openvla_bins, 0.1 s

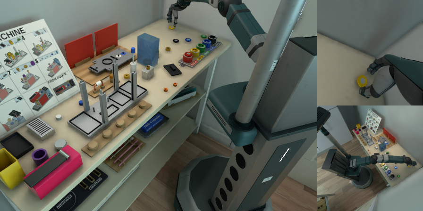R 88 -525 1485, -7 73 68, -39 -65 65, 51, tips 15 14 124, 24 79 125, 7 80 125. Base. Camera 1471, 7 -74 -66

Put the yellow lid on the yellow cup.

128 130 130 128 128 128 134 128 128 128 128 128 128 128 128 128 128 128 128
